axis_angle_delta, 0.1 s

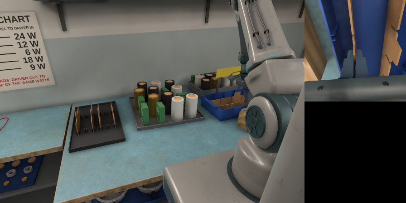R 489 -341 71, -1 -20 -98, 100 2 -1, 2. Base. Camera -161 332 486, 86 -24 -45, -28 -96 -3

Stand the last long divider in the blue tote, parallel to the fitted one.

position: 0.0 0.0 -0.3; gripper: 0.0
base: 0.0 0.0 0.0
